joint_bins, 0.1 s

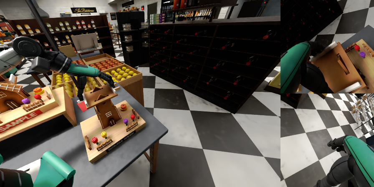R joints 84 135 -44 132 97 -80 43, 278 -487 293, 1 0 -100, 78 -62 1, 96, tips 15 -12 123, 21 106 124, 4 106 125, -13 107 122, -28 104 102. L joints 107 111 -75 131 109 -71 -9, 363 347 220, 2 -2 -100, -86 51 -3, 96, tips 15 20 118, 21 -113 120, 4 -112 122, -13 -112 119, -28 -104 103. Torso joints 209. Base. Head 25 30. Camera 156 38 450, 70 37 -62, 42 -91 -7

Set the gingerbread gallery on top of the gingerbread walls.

128 128 128 128 128 128 128 255 128 128 128 128 128 128 128 128 128 128 128 128 128 128 128 127 129 127 129 127 129 127 255 128 128 128 128 128 128 128 128 128 128 128 128 128 128 128 128 128 128 128 128 128
